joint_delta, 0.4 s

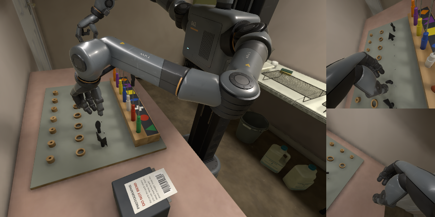R joints 66 104 -67 104 -92 51 -151, 558 -368 1025, 0 0 -100, 99 -10 0, 35, tips 16 21 123, 26 73 125, 6 72 125, -13 40 66. L joints 60 52 -53 96 83 -73 -7, 603 112 939, -16 16 -97, -50 84 22, 29, tips 17 -24 124, 26 -69 125, 6 -69 124, -13 -40 66. Torso joints 630. Base. Camera 620 607 1315, -40 -69 -60, -90 43 10

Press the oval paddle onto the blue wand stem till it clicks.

R499500499499501498499499t500500500i500500500m500500500r500500499 L499480463493450515502499t500500500i500500500m500500500r500499499 B500500500
